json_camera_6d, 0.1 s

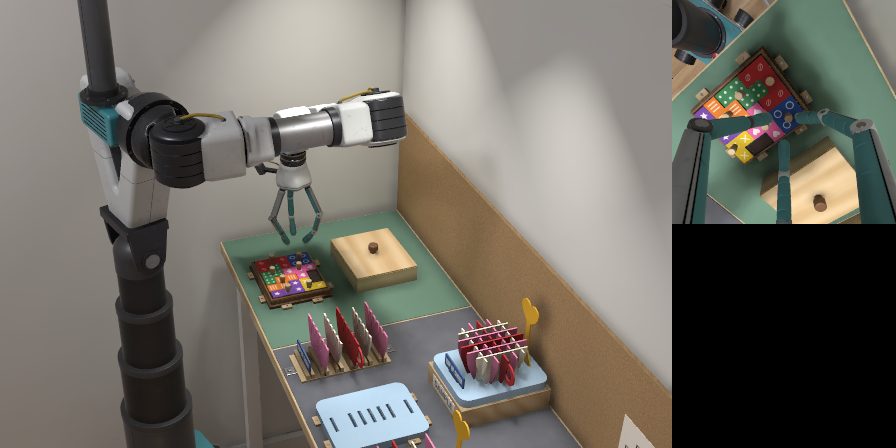R -97 30 2377, 0 85 53, 75 -35 56, 35, tips 0 -24 199, 21 12 199, -21 12 199. Base. Camera 1375, 0 -85 -53
{"arm": {"position": [-0.097, 0.030, 2.377], "rotation": [-0.661, -0.396, 0.637, 0.750, -0.351, 0.561], "gripper": 0.035, "thumb": [0.000, -0.024, 0.199], "index": [0.021, 0.012, 0.199], "middle": [-0.021, 0.012, 0.199]}, "base": [0.000, 0.000, 0.000]}

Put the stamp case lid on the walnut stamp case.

{"arm": {"position": [-0.026, 0.027, 2.379], "rotation": [-0.655, -0.399, 0.641, 0.756, -0.347, 0.556], "gripper": 0.036, "thumb": [0.000, -0.023, 0.199], "index": [0.021, 0.012, 0.199], "middle": [-0.021, 0.012, 0.199]}, "base": [0.000, 0.000, 0.000]}
